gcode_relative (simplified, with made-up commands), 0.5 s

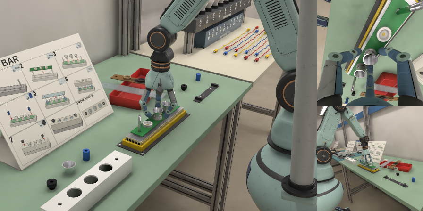R 379 42 68, 1 0 -100, 100 -2 1, 47, tips 0 -32 146, 27 16 146, -27 16 147. Base. Camera -145 1024 647, 42 -79 -45, -87 -49 5

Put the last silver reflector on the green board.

G91 G1 X8.2 Y32.7 Z57.5 A0.0 B0.0 C0.0 S47.6
